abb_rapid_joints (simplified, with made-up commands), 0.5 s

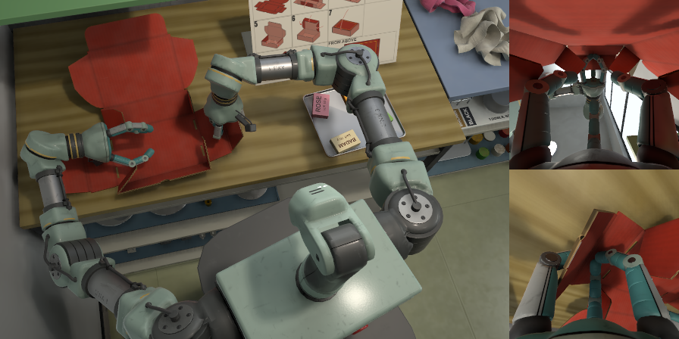R joints 82 24 -86 96 -130 105 139, 507 -66 33, 1 7 -100, 20 98 7, 9, tips 0 -18 147, 6 7 142, -7 7 142. L joints 50 27 -30 58 -102 116 -2, 548 120 75, -19 -95 -23, 87 -5 -49, 57, tips 0 37 146, 31 -18 146, -32 -18 146. Torso joints 338. Base. Camera -37 176 1116, 34 -22 -91, -47 -88 4
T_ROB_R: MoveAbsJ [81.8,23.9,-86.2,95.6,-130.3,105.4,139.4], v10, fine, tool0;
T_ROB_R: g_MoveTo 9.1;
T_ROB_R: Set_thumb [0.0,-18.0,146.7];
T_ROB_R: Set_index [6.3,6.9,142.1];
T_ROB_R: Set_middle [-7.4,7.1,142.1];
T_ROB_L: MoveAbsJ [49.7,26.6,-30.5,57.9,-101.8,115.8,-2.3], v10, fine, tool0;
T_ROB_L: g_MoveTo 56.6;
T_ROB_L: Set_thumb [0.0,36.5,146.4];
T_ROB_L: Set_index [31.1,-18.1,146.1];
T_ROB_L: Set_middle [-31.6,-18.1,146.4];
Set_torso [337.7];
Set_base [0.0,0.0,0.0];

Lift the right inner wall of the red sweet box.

T_ROB_R: MoveAbsJ [84.6,19.7,-91.2,91.9,-131.4,109.9,138.3], v40, fine, tool0;
T_ROB_R: g_MoveTo 4.4;
T_ROB_R: Set_thumb [0.0,5.4,133.4];
T_ROB_R: Set_index [-11.5,-6.3,129.3];
T_ROB_R: Set_middle [11.1,-5.8,129.3];
T_ROB_L: MoveAbsJ [49.7,26.4,-30.6,56.7,-101.4,116.3,-3.5], v10, fine, tool0;
T_ROB_L: g_MoveTo 57.2;
T_ROB_L: Set_thumb [0.0,37.3,146.4];
T_ROB_L: Set_index [31.6,-18.4,146.1];
T_ROB_L: Set_middle [-31.9,-18.1,146.4];
